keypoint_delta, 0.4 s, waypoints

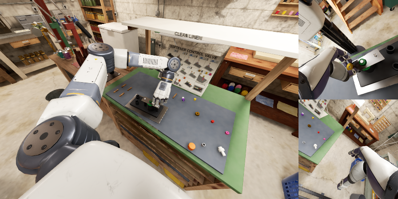R 421 209 -96, 0 100 0, 60 0 80, 96, tips 15 -12 123, 21 106 124, 4 106 125, -13 107 122, -28 104 102. L 51 443 384, 0 100 -1, 45 1 89, 19, tips 28 -29 123, 25 -66 125, 4 -61 124, -9 -41 57, -22 -42 51. Base. Head 37 47. Camera 1403, 0 73 68, 100 0 0

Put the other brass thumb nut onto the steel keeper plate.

R499500500 L498500501505500510496500490t488505501i499497500m502491502r500502506l501502506 B500500500 E500500
